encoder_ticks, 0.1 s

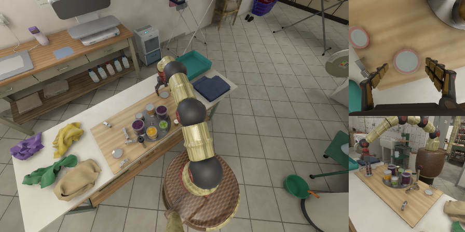R joints 21 61 17 51 0 51 -6, 756 -275 58, 0 0 -100, 26 97 0, 110. Torso joints 327. Camera 37 147 1003, 41 -31 -86, -59 -80 0
2285,2746,2239,2630,2049,2623,1979,110,327

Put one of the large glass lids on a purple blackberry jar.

2285,2755,2239,2624,2049,2620,1979,110,327
